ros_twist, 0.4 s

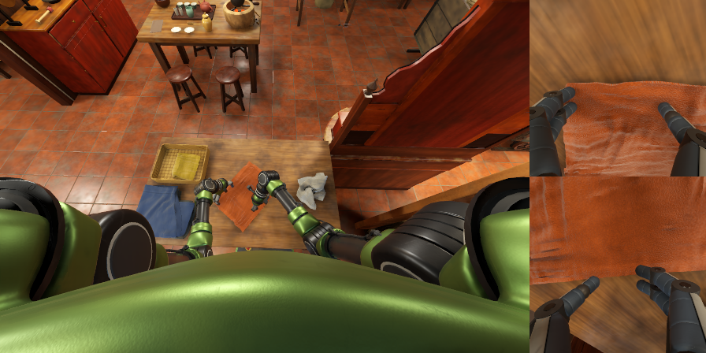R 355 24 860, 1 -1 -100, 78 -62 2, 50, tips 0 -34 145, 12 33 147, -12 34 147. L 423 235 820, -2 1 -100, 79 -62 -2, 113, tips 0 65 144, 12 -65 144, -12 -65 145. Base. Head 0 66. Camera 92 1 1810, 41 0 -91, 0 -100 0

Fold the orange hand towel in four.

right_twist: {linear: {x: 0.000, y: 0.000, z: 0.000}, angular: {x: 0.00, y: 0.00, z: 0.00}}
right_gripper: {position: 0.050}
right_thumb: {thumb_x: 0.000, thumb_y: 0.000, thumb_z: 0.000}
right_index: {index_x: 0.000, index_y: 0.000, index_z: 0.000}
right_middle: {middle_x: 0.000, middle_y: 0.000, middle_z: 0.000}
left_twist: {linear: {x: -0.014, y: 0.010, z: -0.002}, angular: {x: 0.00, y: 0.00, z: 0.00}}
left_gripper: {position: 0.035}
left_thumb: {thumb_x: 0.000, thumb_y: -0.124, thumb_z: -0.004}
left_index: {index_x: 0.000, index_y: 0.103, index_z: 0.005}
left_middle: {middle_x: 0.000, middle_y: 0.103, middle_z: 0.004}
cmd_vel: {linear: {x: 0.000, y: 0.000}, angular: {z: 0.000}}
head: {pan: 0.00, tilt: 0.00}
